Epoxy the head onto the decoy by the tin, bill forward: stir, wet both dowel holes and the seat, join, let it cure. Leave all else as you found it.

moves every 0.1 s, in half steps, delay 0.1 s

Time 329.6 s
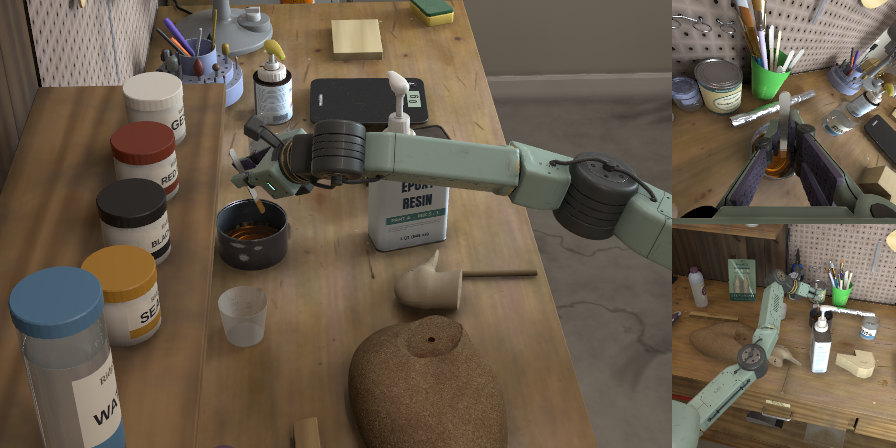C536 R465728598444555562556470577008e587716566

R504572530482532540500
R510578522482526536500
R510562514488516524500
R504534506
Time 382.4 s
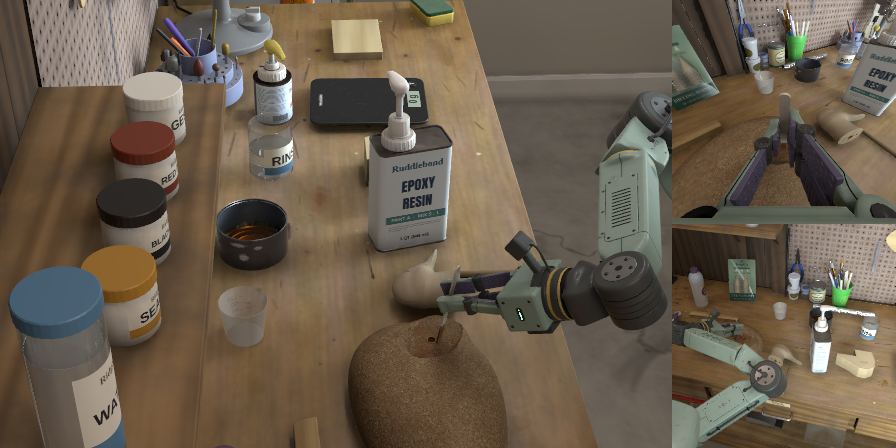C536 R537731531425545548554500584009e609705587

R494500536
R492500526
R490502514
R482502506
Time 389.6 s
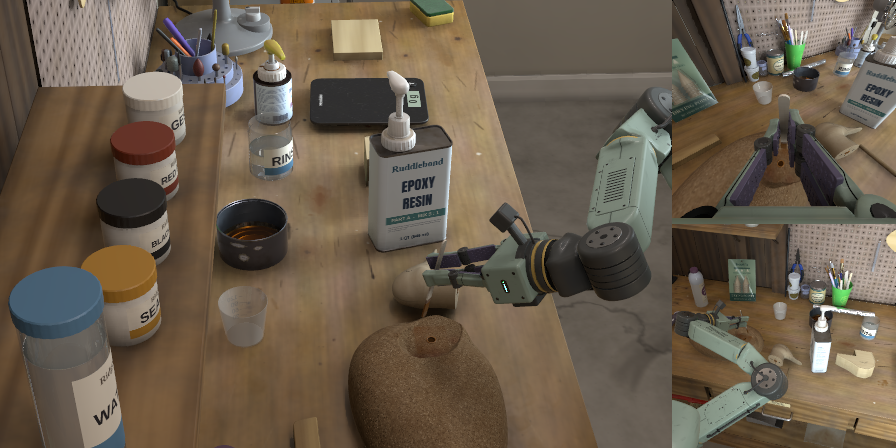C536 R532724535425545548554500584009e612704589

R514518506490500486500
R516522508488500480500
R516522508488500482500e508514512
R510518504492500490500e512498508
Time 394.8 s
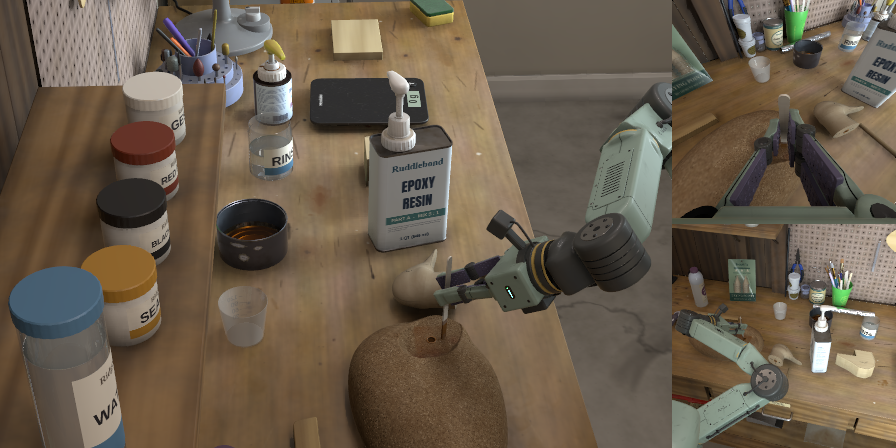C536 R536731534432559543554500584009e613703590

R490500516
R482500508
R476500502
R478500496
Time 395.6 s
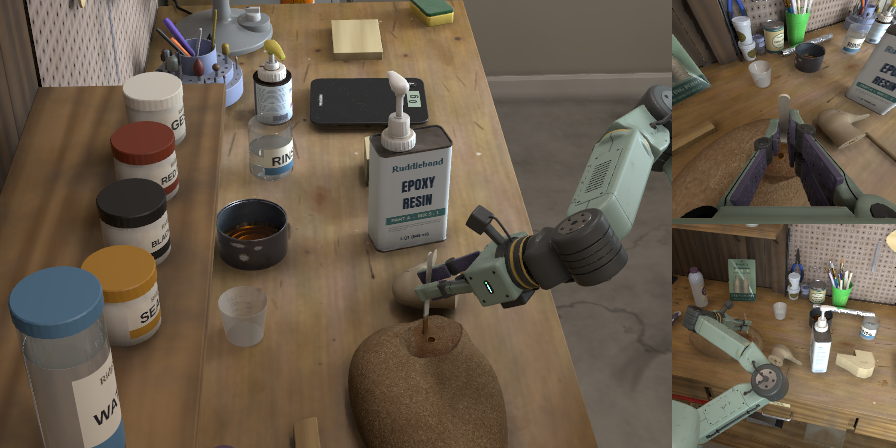C536 R530731535432559543554500584009e613704589

R504500464
R506500472
R510500484
R518500494
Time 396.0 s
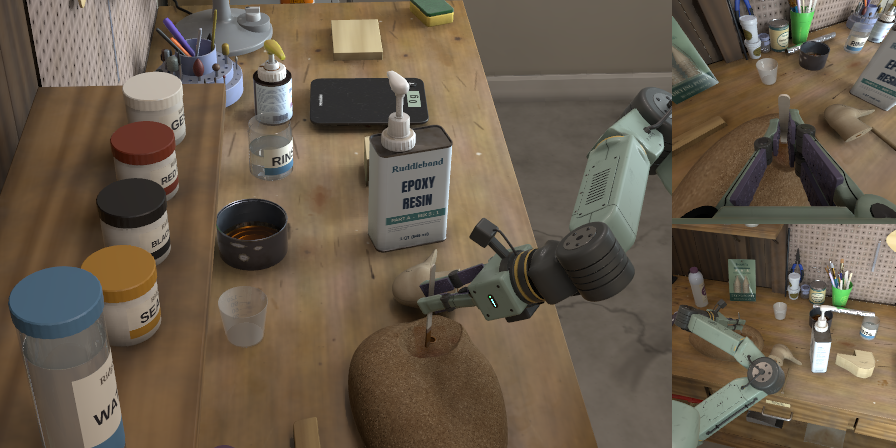C536 R531731529432559544554500584009e609702585

R524500498
R520500504
R514500508
R508500514
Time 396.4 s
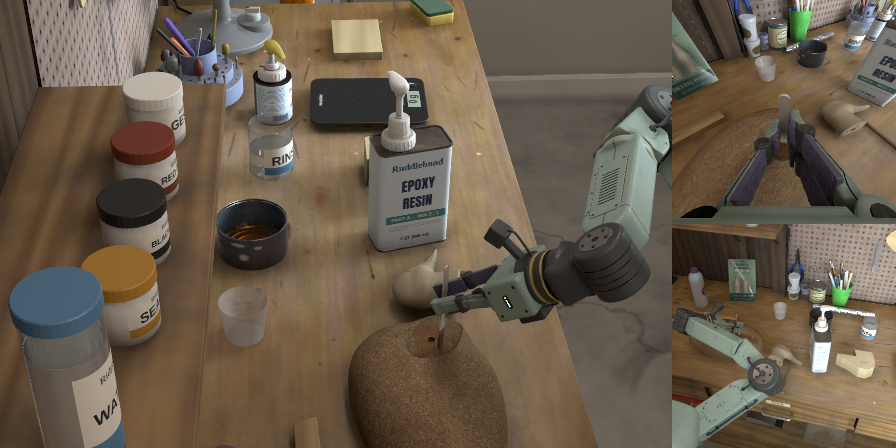C536 R535731529432559543554500584009e610702586

R504500520
R502500530
R500500536
R496500530
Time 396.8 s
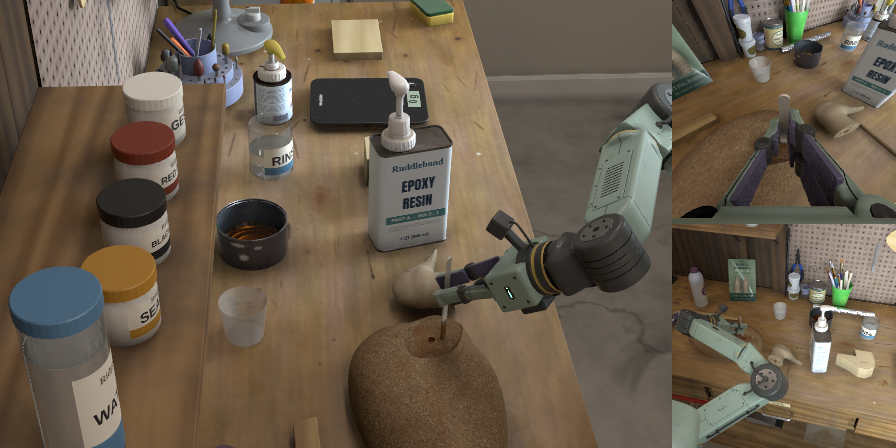C536 R536731534432559543554500584009e613703589

R492500518
R484500508
R478500504
R474500500
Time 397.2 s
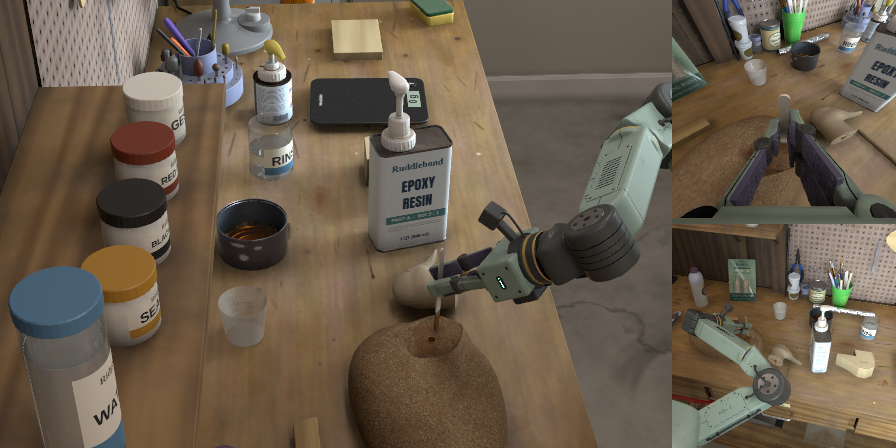C536 R534731538432559543554500584009e616704592

R476500496
R482500492
R490500488
R494500480
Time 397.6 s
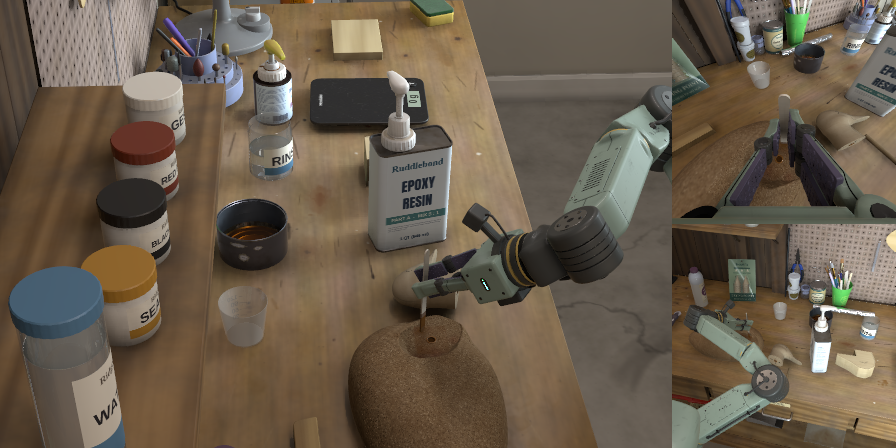C536 R529731537432559543554500584009e613704590

R498500472
R500500468
R504500470
R506500476
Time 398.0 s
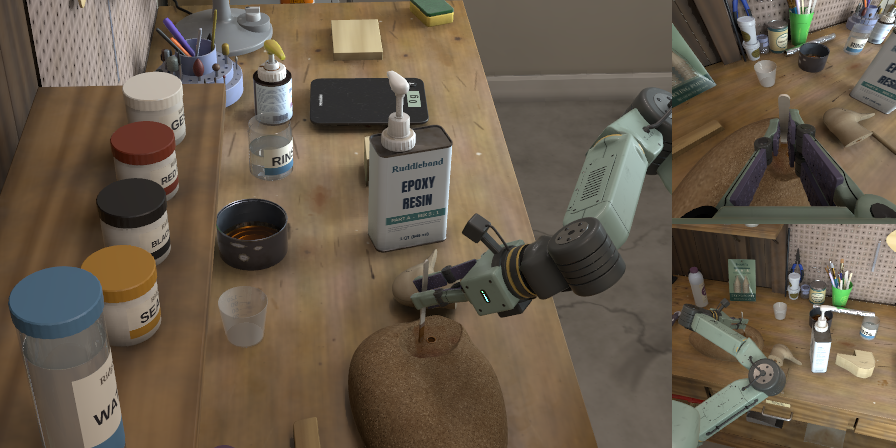C536 R529731531432559544554500584009e609703586

R510500486
R516500492
R522500496
R526500500
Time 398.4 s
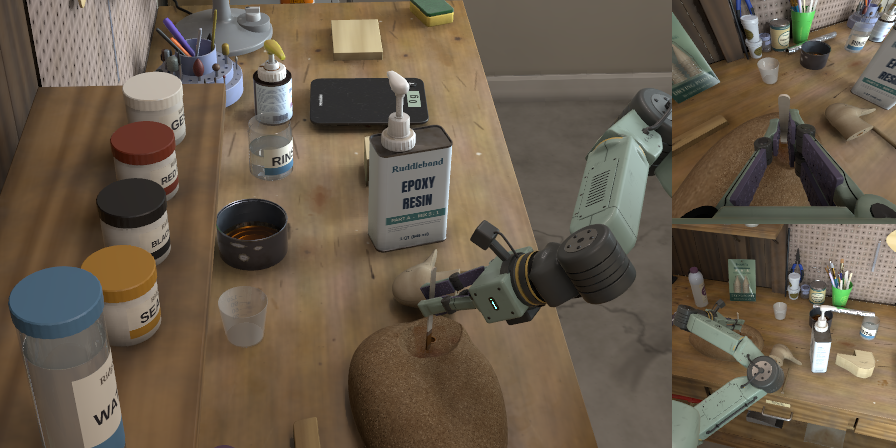C536 R531731528432559543554500584009e608702585

R524500504
R518500508
R512500512
R506500520
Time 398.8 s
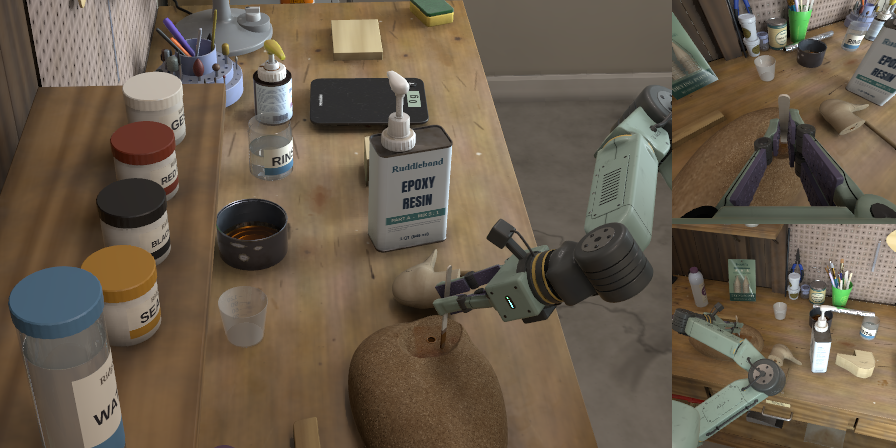C536 R536731529432559543554500584009e610702586

R502500528
R496500530
R492500524
R494500514
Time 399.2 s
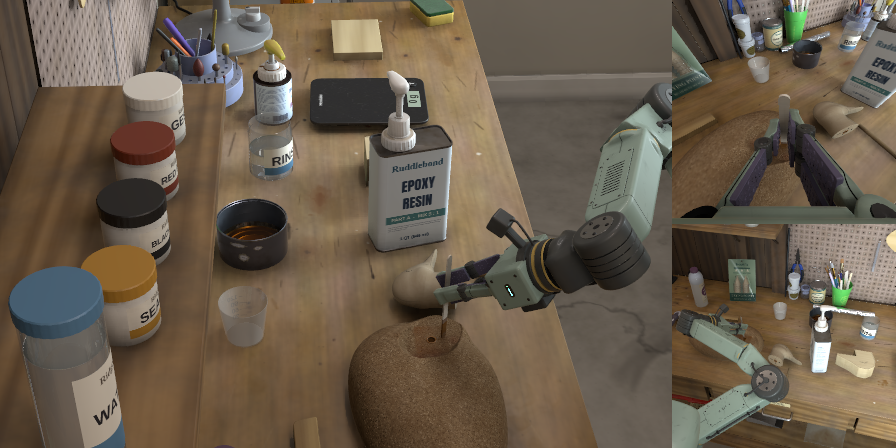C536 R536731535432559543554500584009e614703590

hold
hold
hold
hold
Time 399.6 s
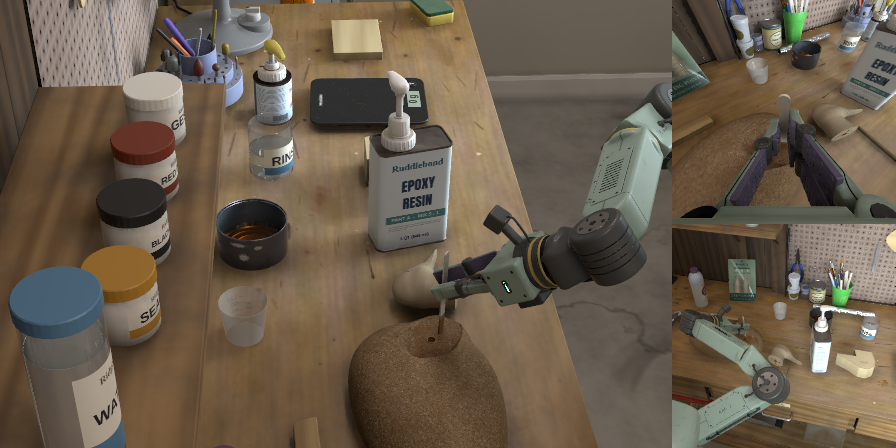C536 R536731536432559543554500584009e615704591

hold
hold
hold
R498500506498478496500
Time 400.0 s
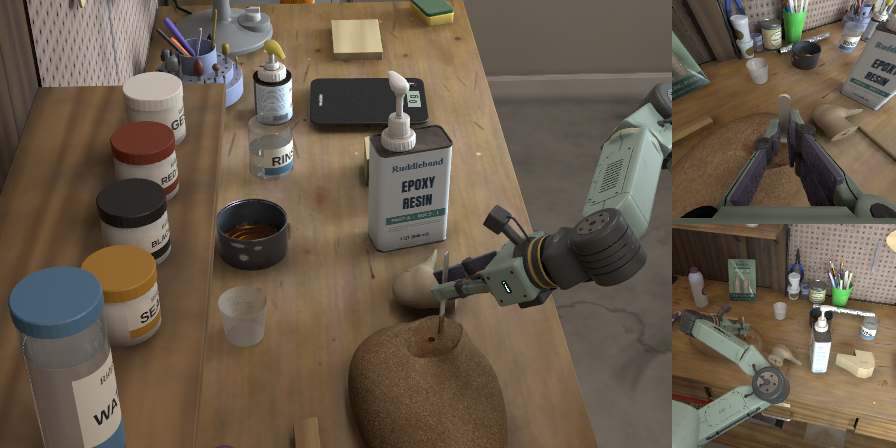C536 R536731536432559543554500584009e615704591

R498500512496456492500
R500498516496446494500
R500498512498444500500
R504496510500444506500
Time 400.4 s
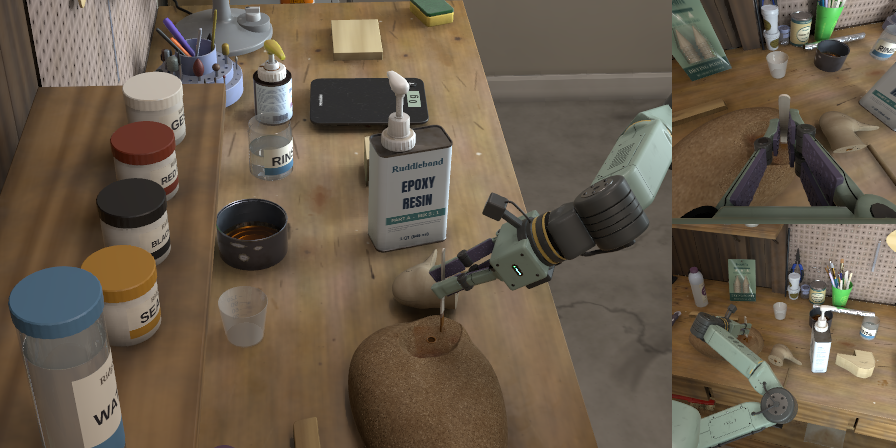C536 R535731538425563520526500597009e625711600

R508496510500448508500
R506500508500468506500
R500506502
R498506498500498502500
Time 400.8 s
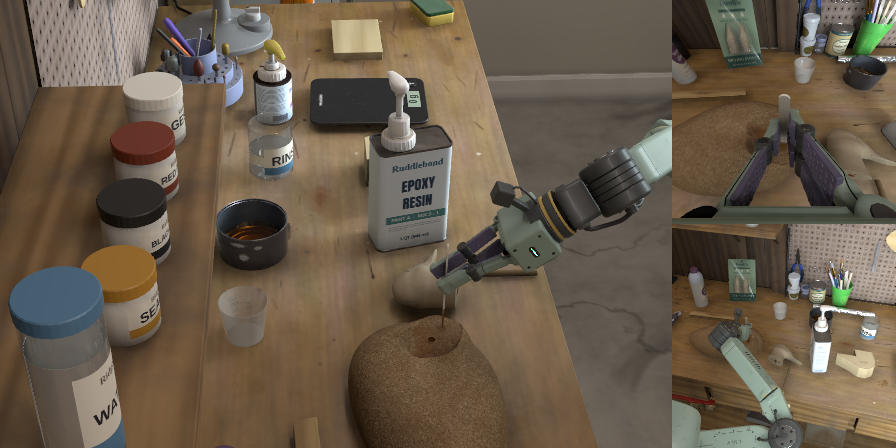C536 R536730540420560497496500600009e638725608

R500504500
hold
hold
hold
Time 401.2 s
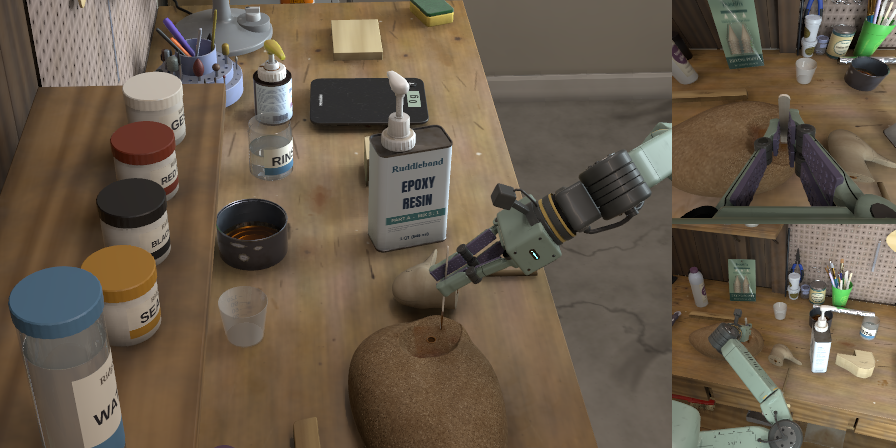C536 R536731540419559497496500600009e638727608

hold
hold
R500502488
R500504478
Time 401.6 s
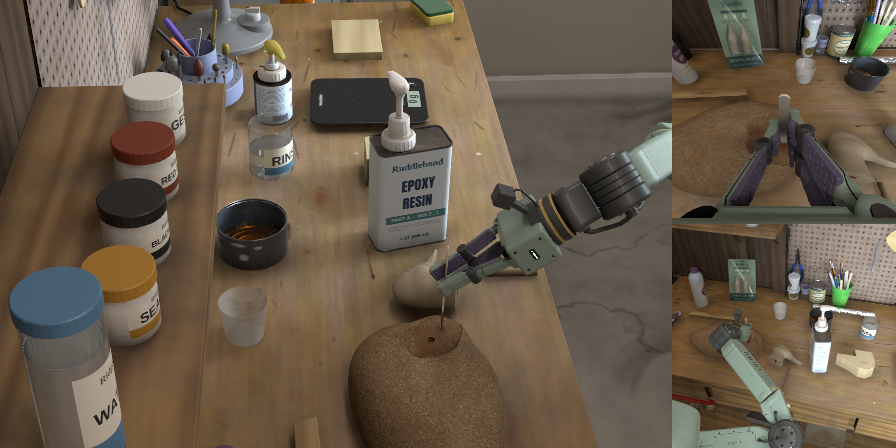C536 R536731540419559497496500600009e638727608

R502504472
R502504472
R500504472
R498504472
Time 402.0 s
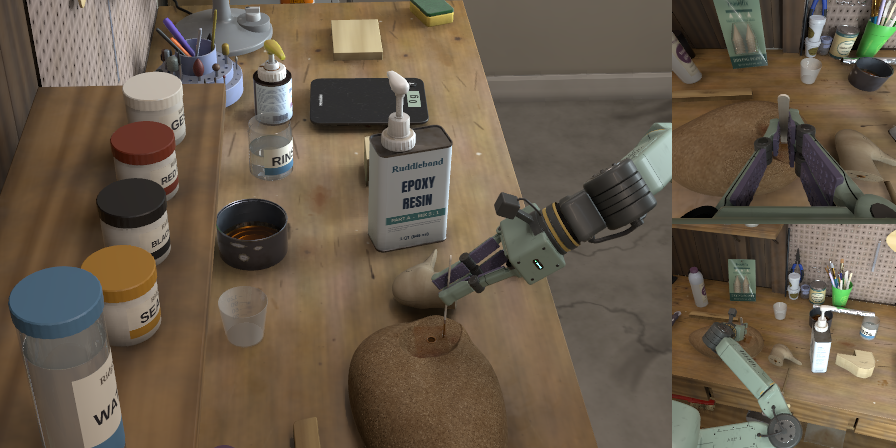C536 R537731535419559497496499600009e635725607

R500504470
R500504476
R500504492
R500504510
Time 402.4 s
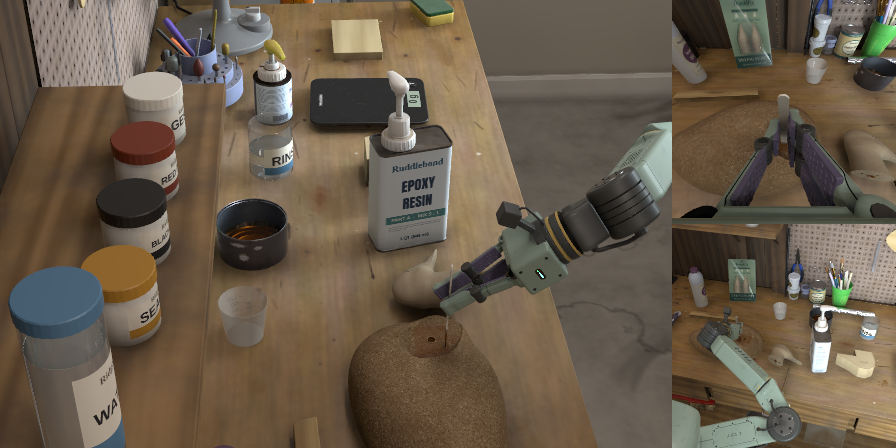C536 R537731530419559498497499600009e631722605

R500504522
R498504528
R498504528
R498504528
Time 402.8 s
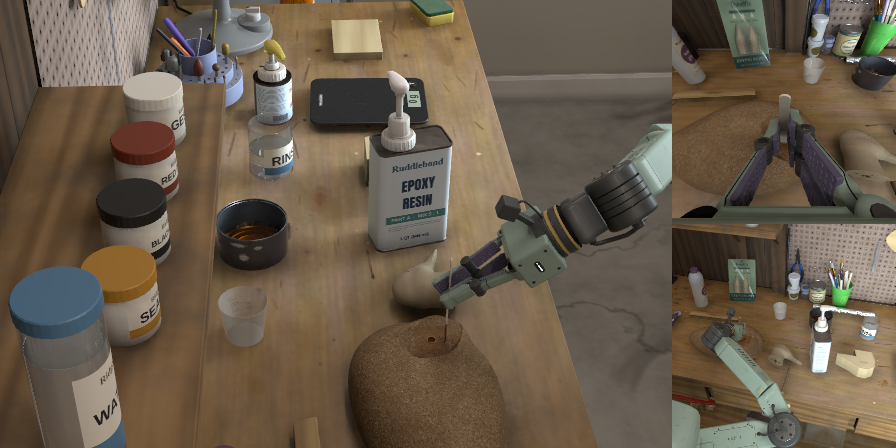C536 R537731534419559496496501600009e634725607

R498504528
R496504524
R496504506
R498504490
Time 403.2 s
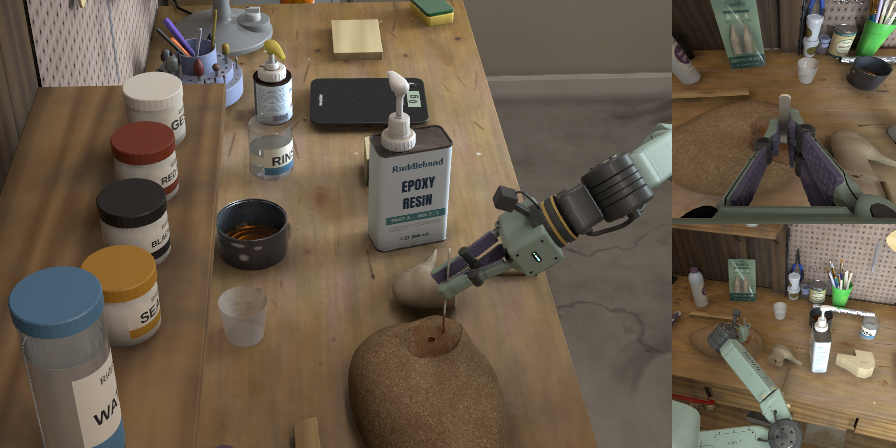C536 R537731538419559496496501600009e638727608

R498502478
R500504472
R500504472
R500504472
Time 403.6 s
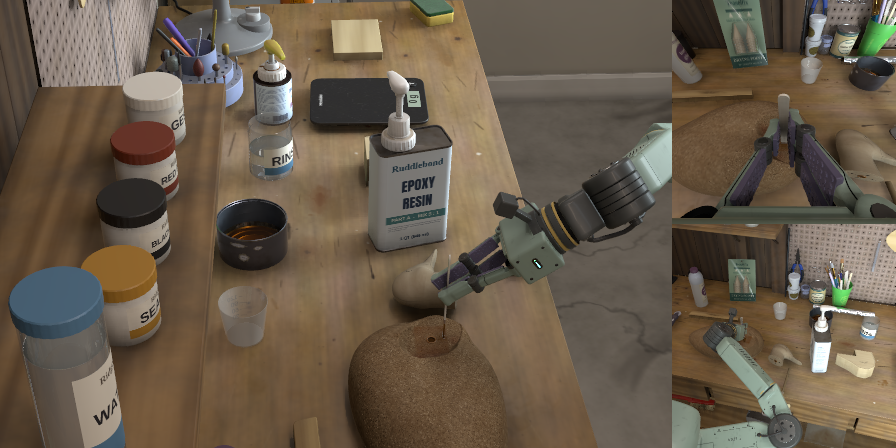C536 R537731535419559497496500600009e635725607

R500502472
R500502476
R498502494
R496504512
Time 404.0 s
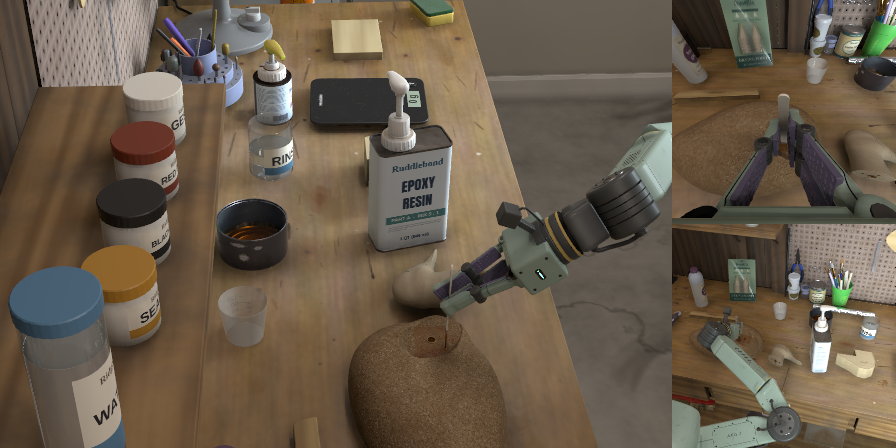C536 R537731530419559497496499600009e631723605

R496502524
R496502528
R498502528
R498502528
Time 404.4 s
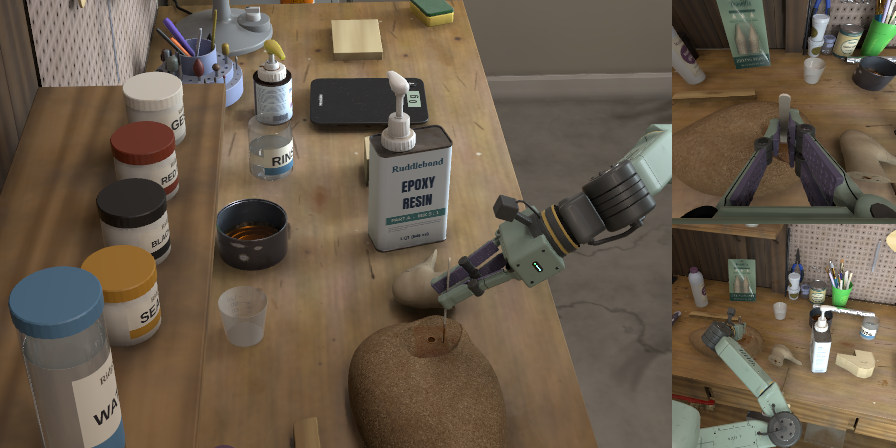C536 R536731534419559496496501600009e634725607

R498502526
R498502524
R498502506
R498502488
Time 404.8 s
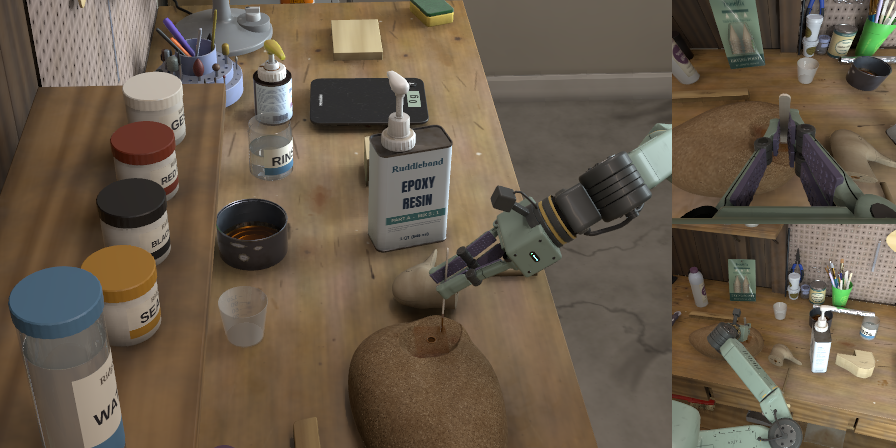C536 R536731539419559496496501600009e637727608

R498502474
R500502472
R500502474
R500502474
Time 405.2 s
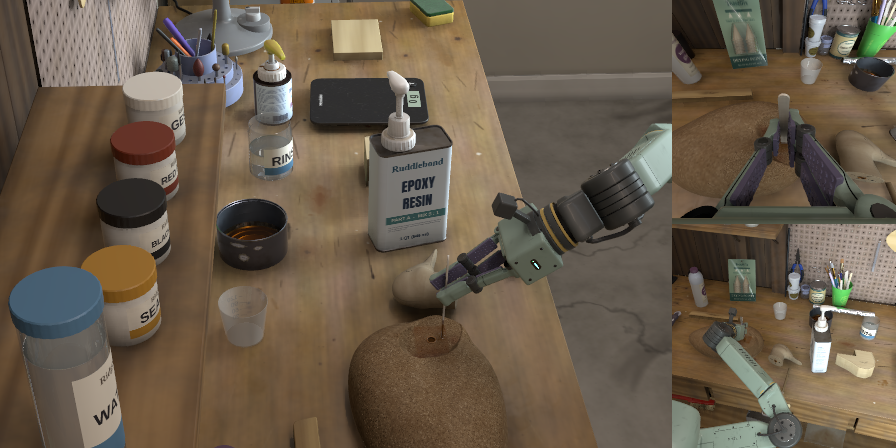C536 R536731534419559498497499600009e634725607

R500502472
R500502474
R500502484
hold
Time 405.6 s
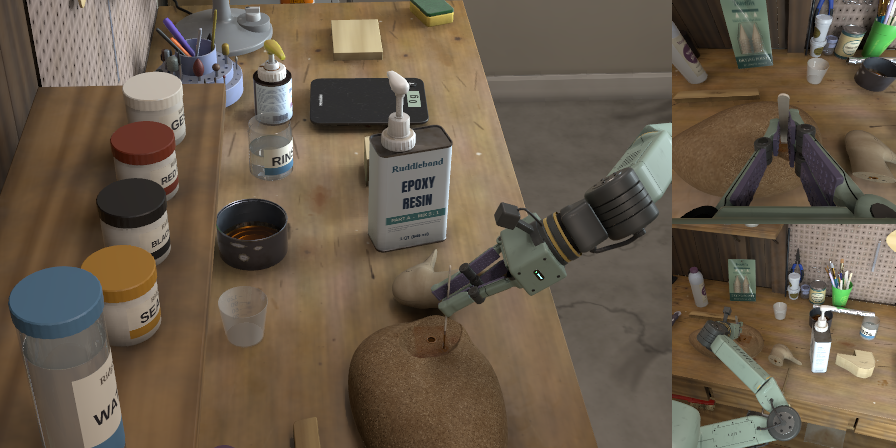C536 R536731529419559497496499600009e630723605

R500502498
hold
R500502500
R500502512
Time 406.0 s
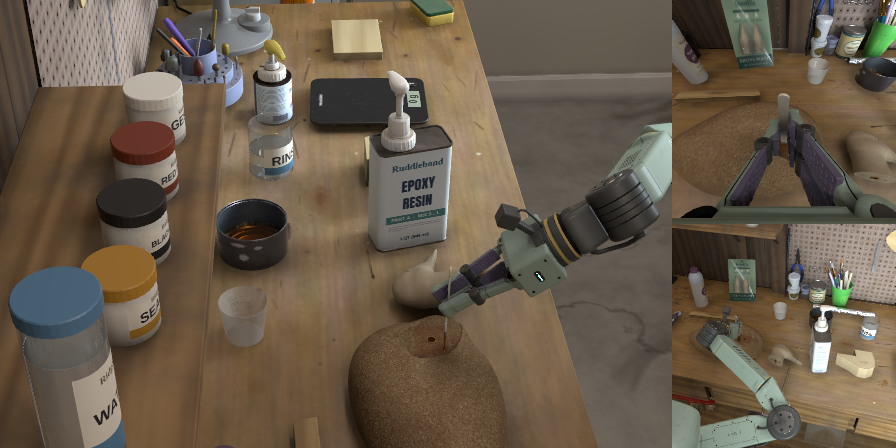C536 R536731529419559497496500600009e630723605

R500502526
R500502530
R500502522
R498502518
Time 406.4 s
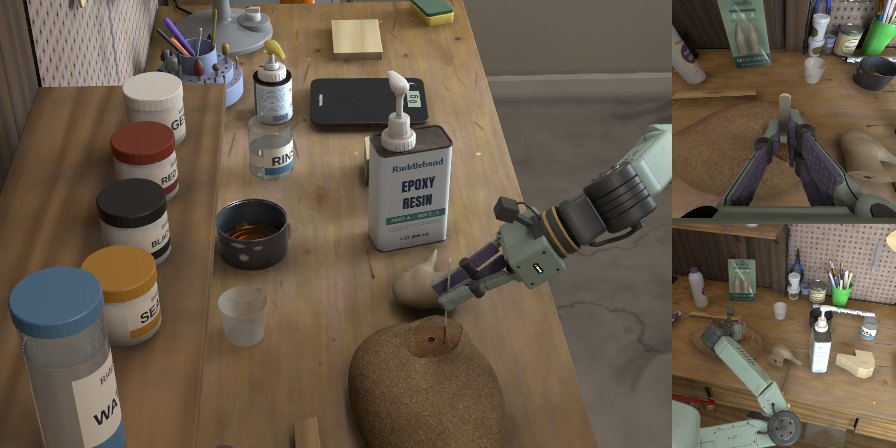C536 R537731533419559496496501600009e633725606

R498502514
R498502506
R500502494
R500502488
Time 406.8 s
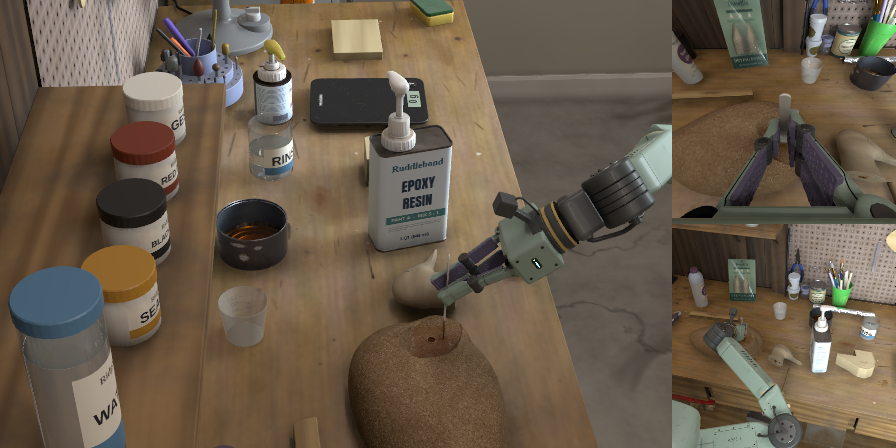C536 R536731535419559497496500600009e635726607

R500502486
R500502494
R498502506
R498502512
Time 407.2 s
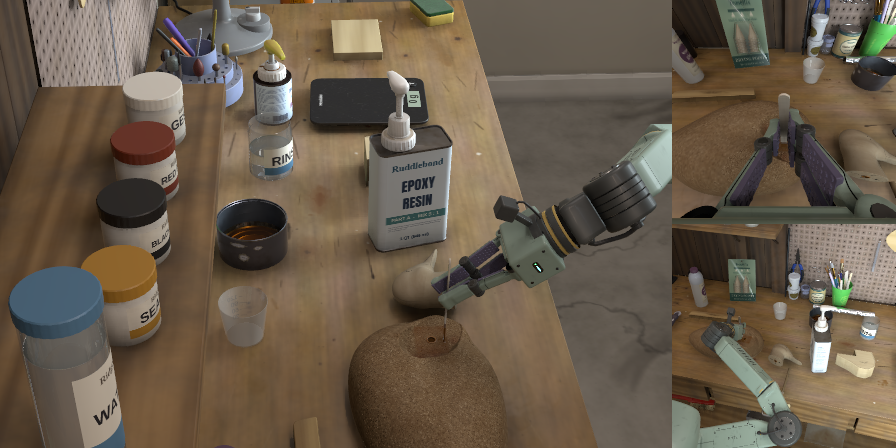C536 R537731533419559497496500600009e633725606

R498502514
R500502504
R498502496
R496502492
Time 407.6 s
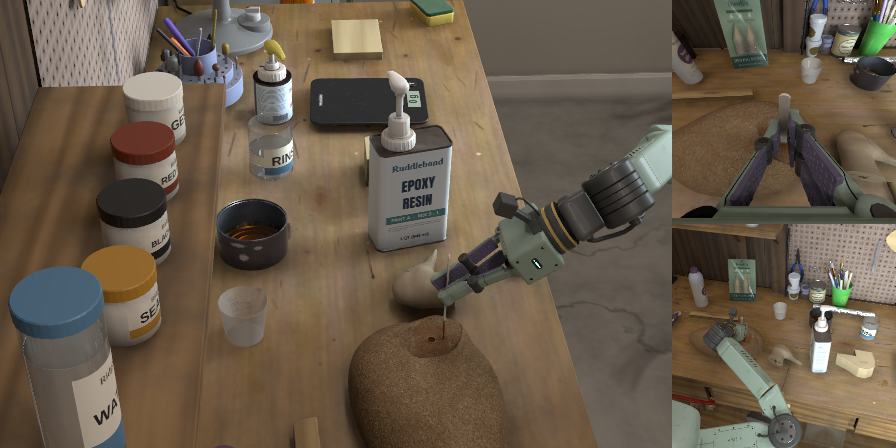C536 R536731535419559497496500600009e635726607

R492502490
R488502490
R488502492
R492502500
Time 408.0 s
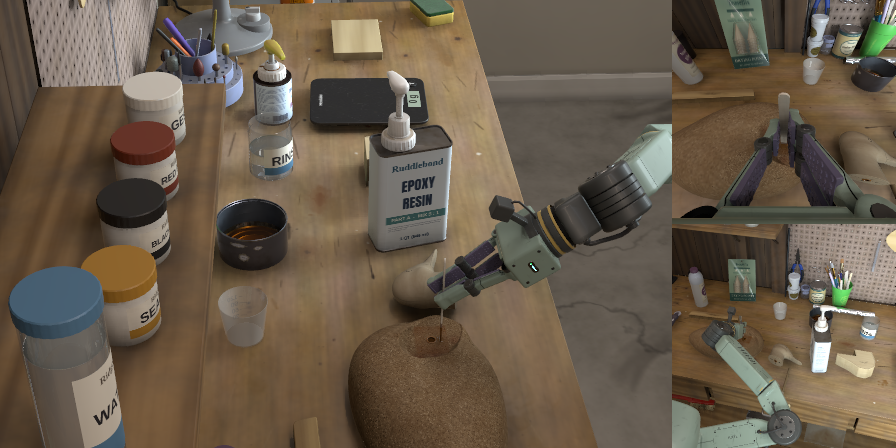C536 R535731533420559497496500600009e632724606

R496502508
R498502514
R498502514
R498502506
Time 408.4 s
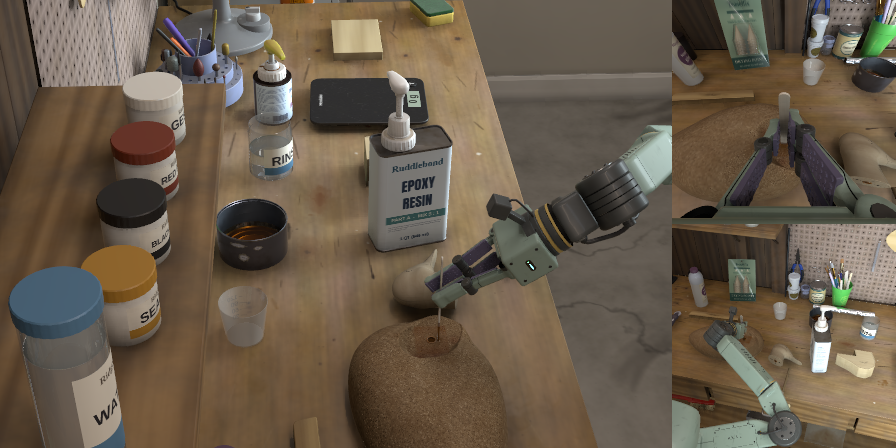C536 R534731534419559496496501600009e633725606

R498502496
R498502488
R500502486
R500502496
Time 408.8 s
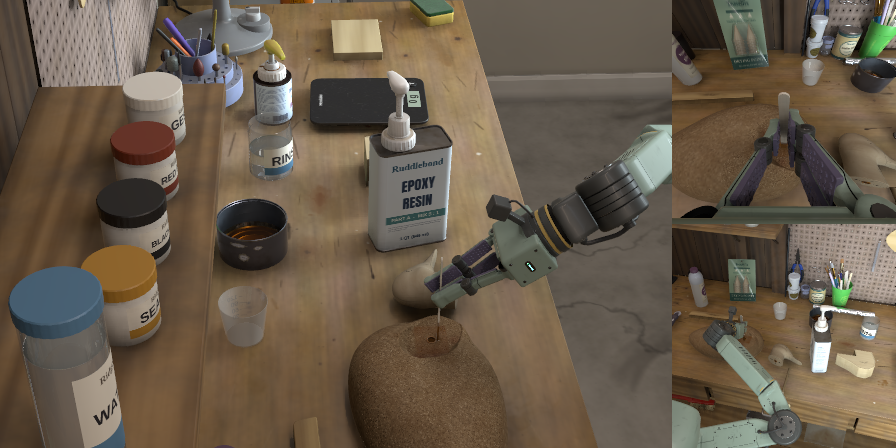C536 R534731534419559497496500600009e632725606

R500502506
R498502514
R498502516
R494502518
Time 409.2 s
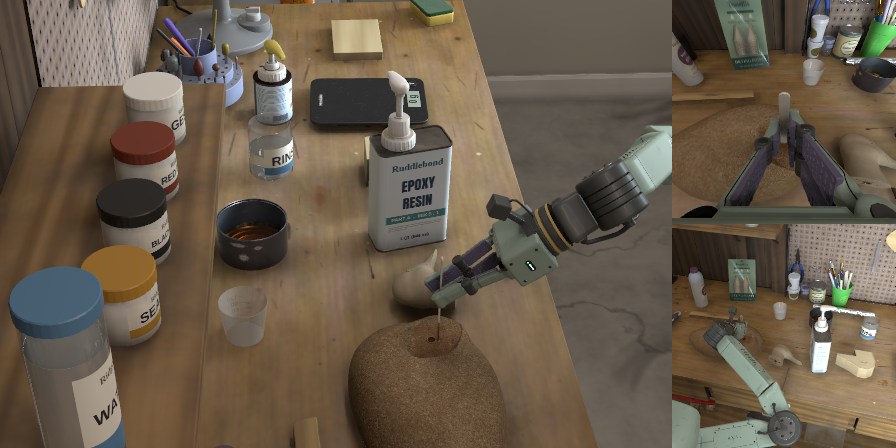C536 R534731534419559496496501600009e633725606

R492502518
R490502516
R492502516
R494502516
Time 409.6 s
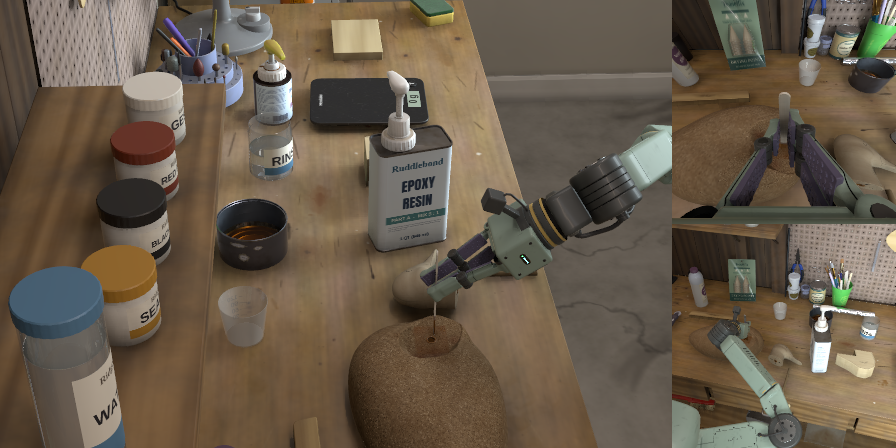C536 R533731537419559497496500600009e634726607

R496502514
R498502506
R500502494
R500502488
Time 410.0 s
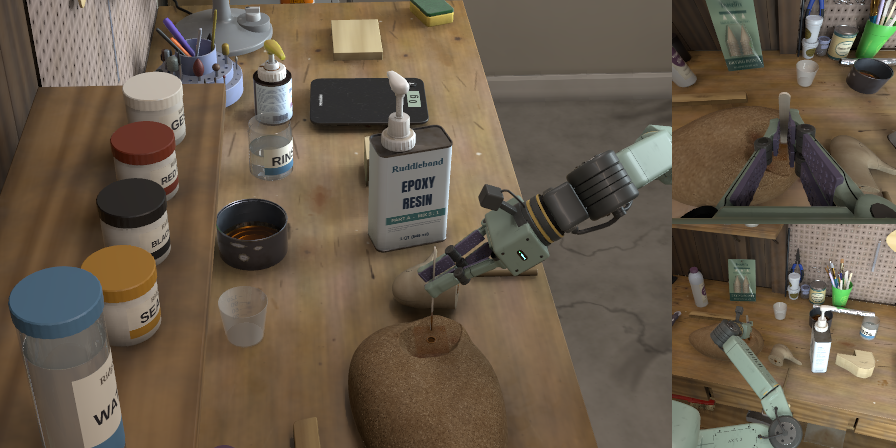C536 R533731539419559497496500600009e635727607

R500502486
R500502496
R500502506
R498502512
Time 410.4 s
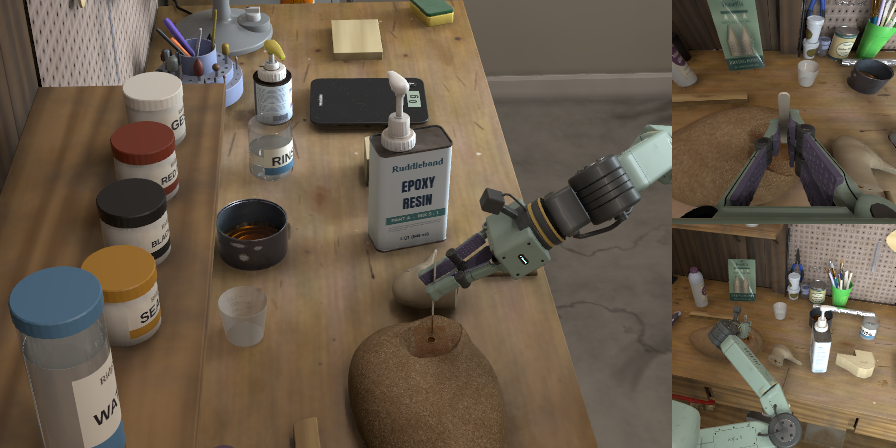C536 R533731538419559497496500600009e634726607

R498502514
R498502506
R500502496
R500502488
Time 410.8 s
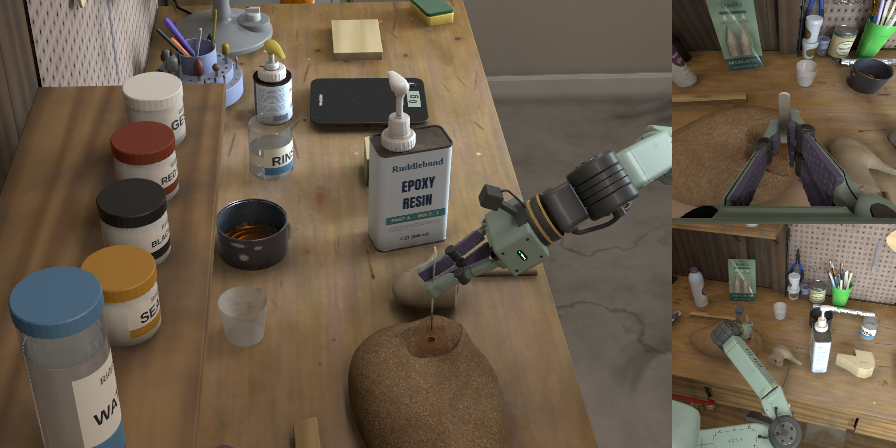C536 R532731539419559497496500600009e635727607

R500502484e494486496
Re496488496
hold
R500502498
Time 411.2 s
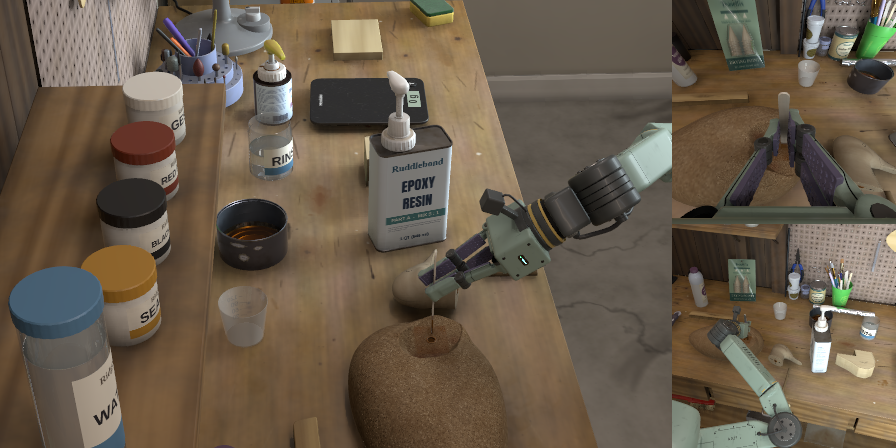C536 R533731537419559497497500600009e634725607

hold
hold
R494502492
R490500486
